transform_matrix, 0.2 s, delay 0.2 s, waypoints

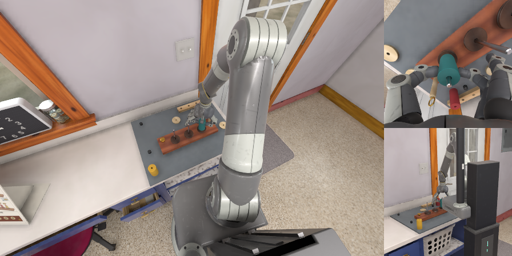R 535 -66 892, 1 3 -100, 49 87 4, 37, tips 0 -30 158, 30 95 176, 0 30 160, -30 95 176. Base. Head -15 56. Camera 9 138 1661, 55 -14 -82, -25 -97 0
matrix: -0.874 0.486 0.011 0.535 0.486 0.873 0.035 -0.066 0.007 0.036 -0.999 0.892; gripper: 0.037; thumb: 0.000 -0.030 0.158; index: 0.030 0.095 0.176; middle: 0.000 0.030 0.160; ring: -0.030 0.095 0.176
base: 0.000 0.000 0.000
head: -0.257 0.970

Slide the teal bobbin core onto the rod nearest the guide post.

matrix: -0.874 0.485 0.014 0.534 0.485 0.874 0.034 -0.066 0.004 0.037 -0.999 0.890; gripper: 0.044; thumb: 0.000 -0.035 0.158; middle: 0.000 0.033 0.160; ring: -0.030 0.094 0.176
base: 0.000 0.000 0.001
head: -0.255 0.970
